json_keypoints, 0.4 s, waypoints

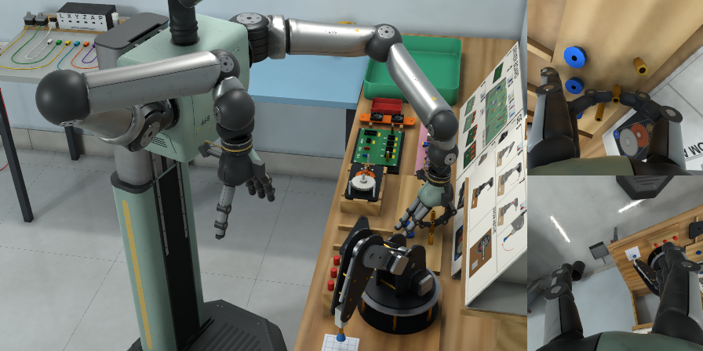R 399 -296 396, 1 0 -100, 0 100 0, 126, tips 0 -75 145, 23 74 147, 0 74 147, -23 74 147. L 593 290 21, -2 -6 -100, 66 75 -6, 6, tips 0 14 128, 23 -86 142, 0 -9 130, -23 -91 138. Camera 1134 -1301 1353, -46 68 -57, 84 54 -4
{"right": {"points": [398.8, -295.1, 516.1, 399.5, -368.7, 396.5, 399.5, -222.6, 395.8], "thumb": [0.0, -75.3, 145.1], "index": [23.0, 73.7, 146.7], "middle": [0.0, 73.7, 146.7], "ring": [-23.0, 73.6, 146.7]}, "left": {"points": [595.5, 296.9, 140.8, 601.5, 299.8, 20.3, 584.4, 280.7, 21.7], "thumb": [0.0, 13.9, 128.2], "index": [23.0, -86.4, 141.6], "middle": [0.0, -9.4, 129.8], "ring": [-23.0, -91.5, 138.2]}}

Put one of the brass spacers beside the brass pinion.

{"right": {"points": [398.7, -295.1, 516.1, 399.5, -368.8, 396.5, 399.4, -222.7, 395.7], "index": [23.0, 73.6, 146.8], "middle": [0.0, 73.6, 146.8]}, "left": {"points": [595.3, 296.8, 154.5, 599.4, 297.6, 34.2, 586.1, 282.7, 35.3], "thumb": [0.0, 3.0, 121.5], "index": [23.0, -89.5, 139.2], "middle": [0.0, 8.4, 118.1], "ring": [-23.0, -87.1, 141.4]}}
